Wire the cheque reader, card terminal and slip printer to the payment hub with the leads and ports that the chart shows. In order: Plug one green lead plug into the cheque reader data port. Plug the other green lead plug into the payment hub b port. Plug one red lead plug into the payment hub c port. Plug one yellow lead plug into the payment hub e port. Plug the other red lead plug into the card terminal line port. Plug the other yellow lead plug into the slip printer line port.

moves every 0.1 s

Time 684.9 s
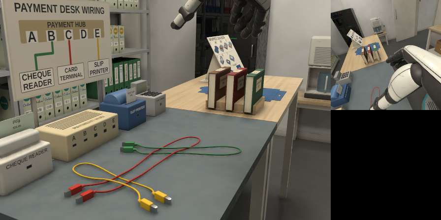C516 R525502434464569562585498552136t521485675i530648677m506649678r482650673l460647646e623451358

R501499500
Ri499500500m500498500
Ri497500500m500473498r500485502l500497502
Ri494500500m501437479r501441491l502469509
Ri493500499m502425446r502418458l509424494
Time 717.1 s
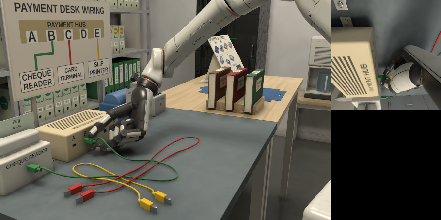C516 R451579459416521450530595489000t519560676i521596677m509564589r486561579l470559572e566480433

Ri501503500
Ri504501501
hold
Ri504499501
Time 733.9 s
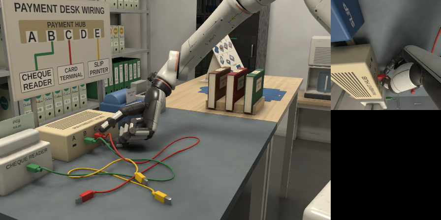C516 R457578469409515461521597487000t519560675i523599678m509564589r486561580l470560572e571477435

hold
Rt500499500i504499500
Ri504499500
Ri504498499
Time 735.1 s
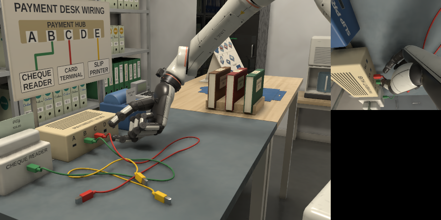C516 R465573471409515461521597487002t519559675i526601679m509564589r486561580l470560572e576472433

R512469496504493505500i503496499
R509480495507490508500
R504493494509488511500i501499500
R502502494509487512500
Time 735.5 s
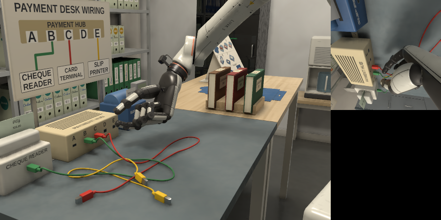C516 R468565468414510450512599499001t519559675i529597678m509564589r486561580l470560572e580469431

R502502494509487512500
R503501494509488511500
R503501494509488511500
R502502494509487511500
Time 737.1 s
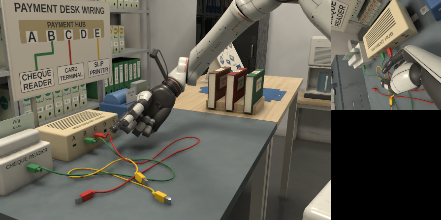C516 R473568455470512405435570529001t519559675i529597678m509564589r486561580l470560572e573481441

R502500493508488511500
R502499492509487511500
R501499492509487511500
R502499492509487511500
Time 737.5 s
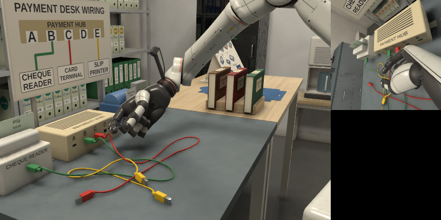C516 R474569451486521403419554524001t519559675i529597678m509564589r486561580l470560572e570483442

R502500492509488511500
R502499491508488511500
R502499491508487511500
R502499491509487511500
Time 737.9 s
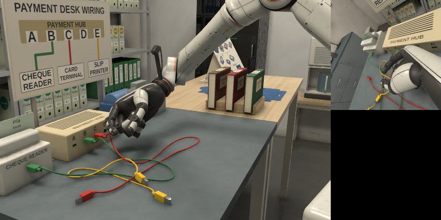C516 R475570448500533406408537513001t519559675i529597678m509564589r486561580l470560572e568485442

R502499491509488511500
R502498490509488511500
R503499490509487511500
R503499490509487512500
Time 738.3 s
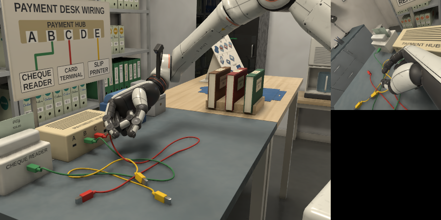C516 R477570444511547413402520499001t519559675i529597678m509564589r486561580l470560572e566485441

R503499491508487511500
R503498490509487511500
R503499490509487511500
R504499490509487511500
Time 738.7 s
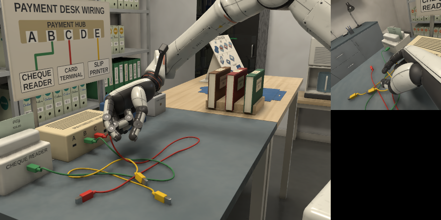C516 R478571441518561423402505482001t519559675i529597678m509564589r486561580l470560572e565484438

R503499490509487511500
R503499490509488511500
R505501489508488510500
R507510488506490508500
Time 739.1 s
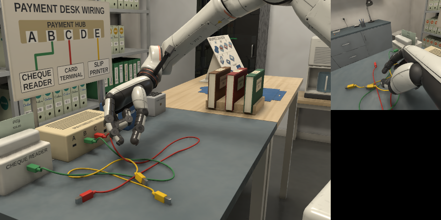C516 R479572437520574436407493464001t519559675i529597678m509564589r486561580l470560572e565482435

R507519488504494505500
R505515493502497503500
R503504497
hold
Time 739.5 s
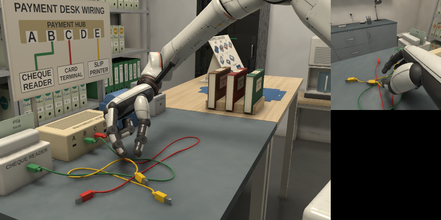C516 R481578434520577440410490458001t519559675i529597678m509564589r486561580l470560572e564482434

R501499500
hold
hold
hold
R501499501
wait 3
Rt500503499i500504500
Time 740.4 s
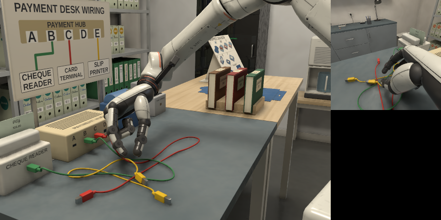C516 R481578434520577440410490458000t519559675i529597678m509564589r486561580l470560572e564482434

hold
hold
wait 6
R507501490
R513505481500499499500
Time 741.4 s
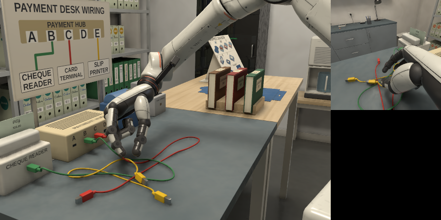C516 R482578433520577440410490458000t519561674i529601678m509564589r486561580l470560572e565481433

R515512477
R512518480
R508518488500499500500
R504514496
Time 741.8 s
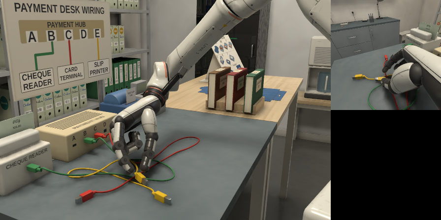C516 R486585425521577440410491456000t519561674i529601678m509564589r486561580l470560572e565479431

R502508500
hold
Rt500501500
hold
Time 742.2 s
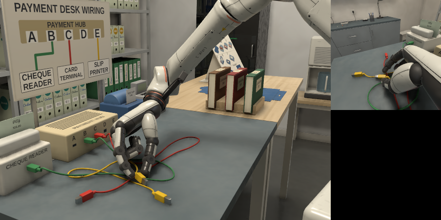C516 R487587425521577440411491456000t519562674i529601678m509564589r486561580l470560572e564480432

hold
R501500500
R501501500
Rt500499500
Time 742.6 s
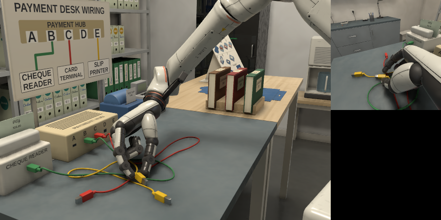C516 R487588425521577440411491456000t520563674i529601678m509564589r486561580l470560572e564480432

hold
Rt500498501
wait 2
R501502499t500499500
hold
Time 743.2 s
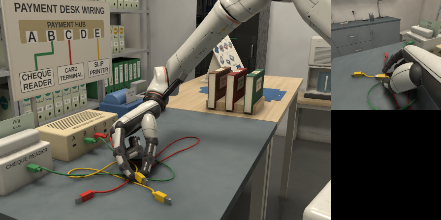C516 R486588425521577440411491456000t522562674i529601678m509564589r486561580l470560572e564480432

R502502499t500499500
R502502499
Rt499500500
hold
Rt498499500
Rt499493503i493502500m500498516r500496514l500496513
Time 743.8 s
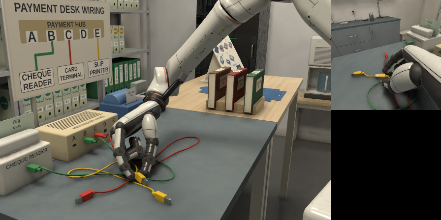C516 R487588425521577440411491456000t522563674i529601678m509564590r486561580l470559573e564480432

Rt499495503i492500500
R501500499i494499500l500498509
Rt499498502i498496500m500500503
R502501499t499500501i499495500r500500501
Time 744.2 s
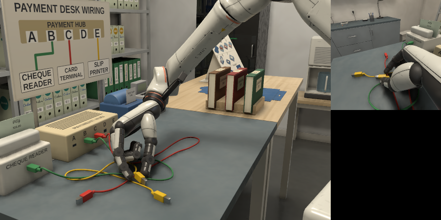C516 R486588425521577440411491456000t523562676i522601678m509562605r486557593l470556585e564480432

Ri499495500
Rt499502500i500494499
Ri500493499
hold
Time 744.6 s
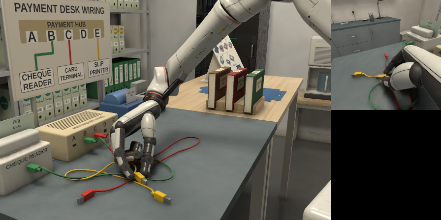C516 R486588425521577440411490456000t523563677i522597678m509561605r486557594l470556585e564480432

Ri500495500
Ri500495500
Ri500494500
Ri500492499
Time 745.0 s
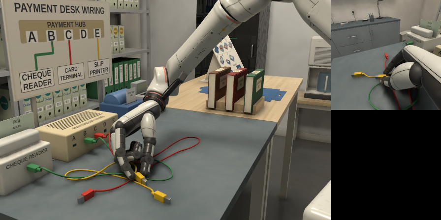C516 R486588425521577440411490456000t523563677i522595679m509561605r486557594l470556585e564480432

Rt498499500i500491499
Rt499508497i501488497m500500499r500500499l500500499
Rt500517494i502480494m500500496r500500496l501500496
Rt501525490i504473491m500500495r500500496
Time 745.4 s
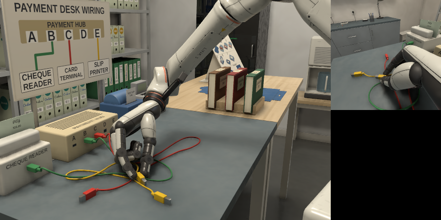C516 R486588425521577440411490456000t523564676i521591678m509562603r486557591l470556582e564480432

Rm500500495r500500496l501501496
Rm500500495r500500496l501501496
Rm500500496r500501496
Rm500500496r500501496l500501497
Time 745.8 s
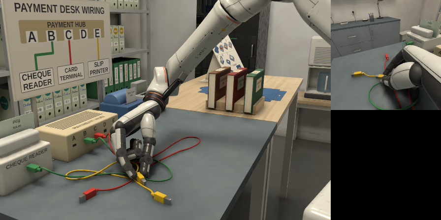C516 R486588425521577440411490456000t523565676i522591678m509562597r486557586l470557578e564480432

Rm500500496r500501496l500501497
Rm500500496r500501496l500501497
Rm500500496r500501497l500501497
hold
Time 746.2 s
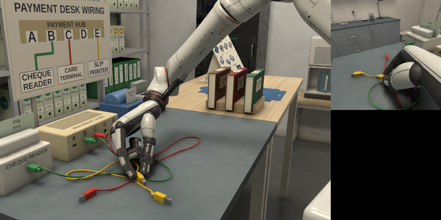C516 R486588425521577440411490456000t523565676i522591678m509562591r486558581l469558574e564480432

Rm500501497r499502498l500501498
hold
hold
Rm500501500r500502499
hold
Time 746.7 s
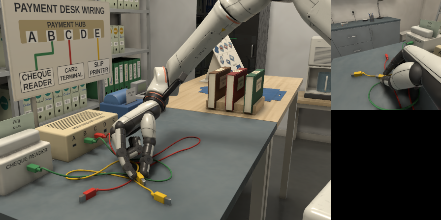C516 R486588425521577440411490456000t523565676i522591678m509563589r486561580l469559572e564480432

hold
R502492500
R502482501500501499500
R501479504498504497500t501521492i503477493
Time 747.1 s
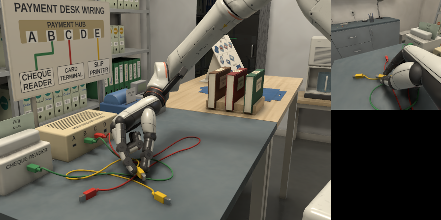C516 R487583425521577439410491458000t522565676i521591678m509564589r486561579l469559572e565479431

R500482508496507495500t500513495i502485496m500501499
R499488512493510492500t500512496i502487497
R498491514491512490500t500510496i502488497
R499494515491513490500t501513495i503485496m500500501
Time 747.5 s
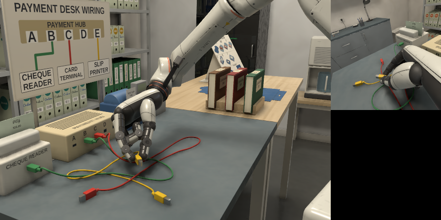C516 R486578430520567429404499473000t522564676i521592679m509565588r486561579l469559572e567478433

R500494516491514490500t501516494i503482495
R500494516491513490500t502518493i503480494
R500495516491513489500t502521492i503478493
R500495515492514489500t502523491i504475492
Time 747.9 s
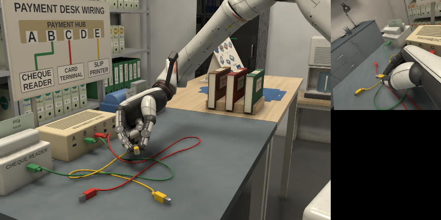C516 R485575436514554417401513492000t522564676i522592678m509564589r486561579l469559572e569480437

R500494515492514490500t502524490i504474491
R500494514492514490500
R500495514492513490500
R501495514492513490500
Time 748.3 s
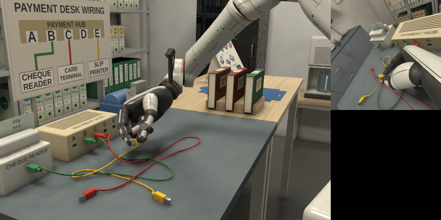C516 R484572442504541409405528509000t522565676i522591678m509564589r486561579l469559572e571480439

R501495515491513489500
R501495515491513490500
R500495514492513490500
R501495513492514489500
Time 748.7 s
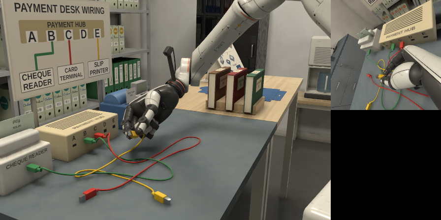C516 R483570449490529405414545522000t522565676i522591678m509564589r486561579l469559572e574479440

R501496513492514489500
R501497513492514490500
R501497514492513490500
R502497513492513490500
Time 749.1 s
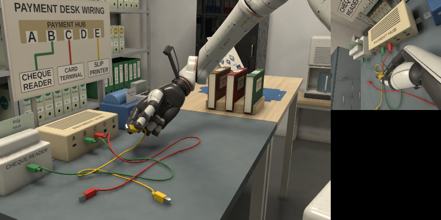C516 R482568455474519405428561532000t522565676i522591678m509564589r486561579l469559572e577477440

R501498513492513489500
R501498512492513489500
R501498512491513489500
R501498512491514490500
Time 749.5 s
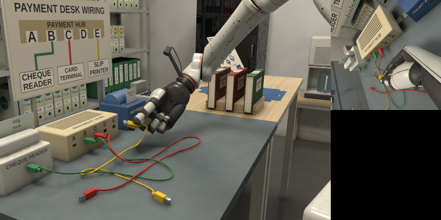C516 R481567460458512410446577535000t522565676i522591678m509564589r486561579l469559572e579475440

R501498513492514490500
R501499512492513489500
R501499512492513489500
R501499511492513490500
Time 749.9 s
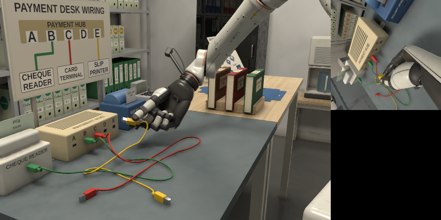C516 R481567467442509419467588534000t522565676i522591678m509564589r486561579l469559572e582473438

R501499511492513490500
R500500511492513489500
R500499512492513489500
R501499512491513490500
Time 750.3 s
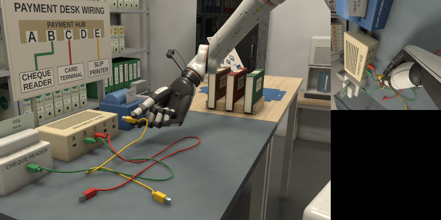C516 R480567472428509431487596526000t522565676i522591678m509564589r486561579l469559572e583471437

R501499512491513490500
R500499511492513489500
R500498510492513489500
R499498511492513489500
